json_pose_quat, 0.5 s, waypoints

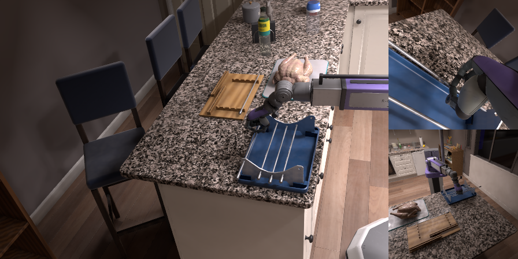R 658 294 84, -1 5 -100, 96 29 0, 0, tips 18 39 104, 20 53 102, 7 32 73, -8 28 67, -16 31 59. Base. Camera -37 1338 1072, 57 -57 -59, -77 -61 -16
{"arm": {"position": [0.658, 0.294, 0.084], "rotation": [0.020, -0.595, -0.803, -0.015], "gripper": 0.000, "thumb": [0.018, 0.039, 0.104], "index": [0.020, 0.053, 0.102], "middle": [0.007, 0.032, 0.073], "ring": [-0.008, 0.028, 0.067], "little": [-0.016, 0.031, 0.059]}, "base": [0.000, 0.000, 0.000]}

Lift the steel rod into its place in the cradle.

{"arm": {"position": [0.659, 0.289, 0.093], "rotation": [0.001, -0.595, -0.804, 0.001], "thumb": [0.018, 0.043, 0.101], "index": [0.021, 0.050, 0.100], "middle": [0.007, 0.032, 0.072], "ring": [-0.008, 0.028, 0.066], "little": [-0.016, 0.031, 0.060]}}
